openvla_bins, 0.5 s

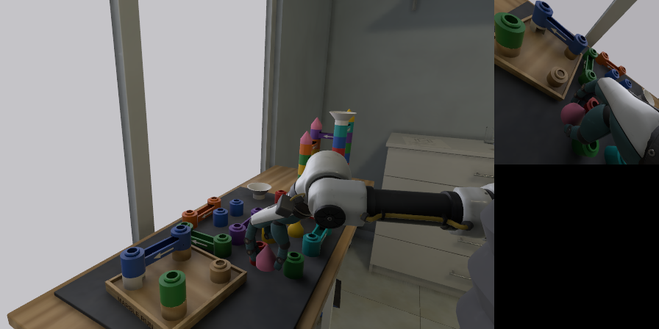R 40 192 589, -2 96 27, -78 -18 60, 37, tips 16 20 124, 24 72 125, 7 72 125, -10 43 56, -22 42 51. Base. Camera 410, 2 -96 -27

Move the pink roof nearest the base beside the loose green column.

127 147 134 130 128 127 58 127 126 128 127 129 129 128 129 129 128 128 128 128 128 128 128 128 128
